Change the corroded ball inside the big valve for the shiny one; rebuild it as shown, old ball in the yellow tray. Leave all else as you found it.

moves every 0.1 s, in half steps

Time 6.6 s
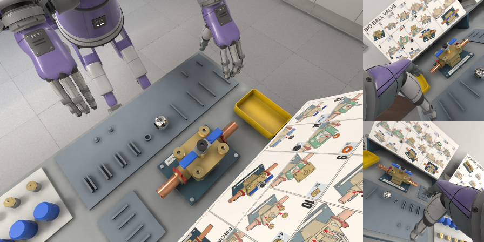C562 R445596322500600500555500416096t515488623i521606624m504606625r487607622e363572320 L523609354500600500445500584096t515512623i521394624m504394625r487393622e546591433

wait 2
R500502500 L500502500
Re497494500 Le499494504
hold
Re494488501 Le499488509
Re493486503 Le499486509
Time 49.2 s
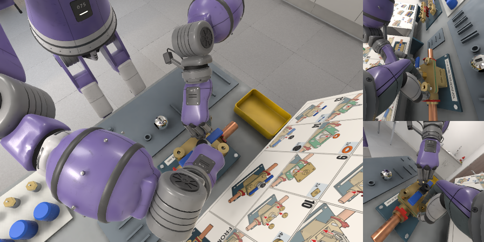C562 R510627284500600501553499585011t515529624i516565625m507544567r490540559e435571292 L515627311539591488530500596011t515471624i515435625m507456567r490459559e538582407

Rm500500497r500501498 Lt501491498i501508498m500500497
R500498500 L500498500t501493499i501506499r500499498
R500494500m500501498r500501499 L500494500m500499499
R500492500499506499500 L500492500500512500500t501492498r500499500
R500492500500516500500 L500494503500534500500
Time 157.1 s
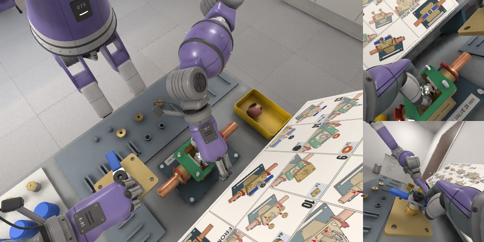C562 R475617271530589536581457539000t516545621i524552624m505541619r489543556e390553279 L516641294505600494451508587049t514485625i517449625m504394625r488393622e527590390

hold
L500502503
hold
L500500500
L498498496
L499498499
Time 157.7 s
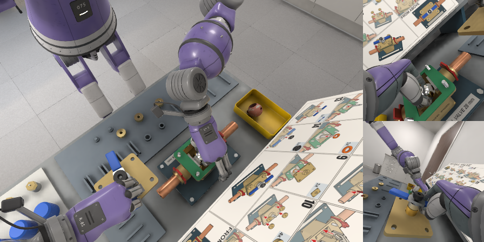C562 R475617271530589536581457539000t516545621i524552624m505541619r489543556e390553279 L516641294505600494451508587049t514485625i518450625m504394625r488393622e527591390

L497498500
L496496499
L496498499
L497500500
L499502501
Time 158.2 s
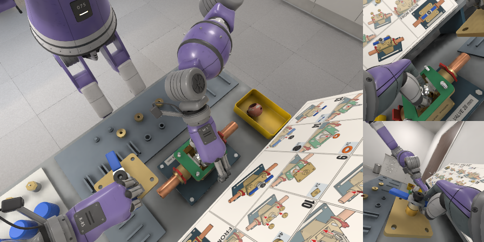C562 R475617271530589536581457539000t516545621i524552624m505541619r489543556e390553279 L515641294505600494451508587049t513485625i518450625m504394625r488393622e527591390

hold
L501502501
hold
L499500501
L497498503
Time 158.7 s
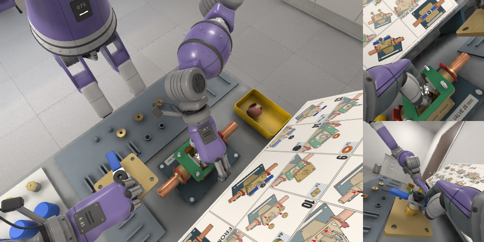C562 R475617271530589536581457539000t516545621i524552624m505541619r489543556e390553279 L515641294505600494451508587049t513485625i518450625m504394625r488393622e527591390

hold
L497496500
L499496501
L499498501
L499502501
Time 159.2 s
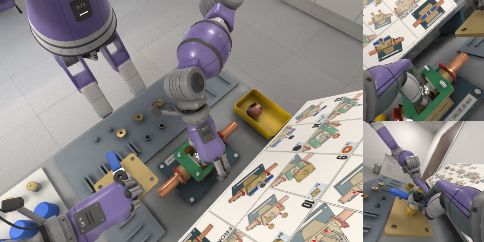C562 R475617271530589536581457539000t516545621i524552624m505541619r489543556e390553279 L515641294505600494451508587049t513485625i517449625m504394625r488393622e527591390

hold
L500504500
hold
L500504503
L499502504
